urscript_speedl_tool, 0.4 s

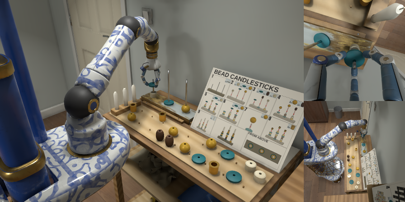R -14 570 1272, 1 100 0, -46 0 89, 47, tips 0 -31 146, 27 16 146, -28 16 146. Base. Camera 688, -2 47 88, 100 4 0

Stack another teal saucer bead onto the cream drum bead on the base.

speedl(in_tool([0.000, -0.001, 0.080, -0.02, -0.02, 0.00]), a=5)
rq_move(196)
set_thumb([0.000, 0.000, 0.000])
set_index([0.000, 0.000, 0.000])
set_middle([0.000, 0.000, 0.000])
set_base([0.000, 0.000, 0.000])
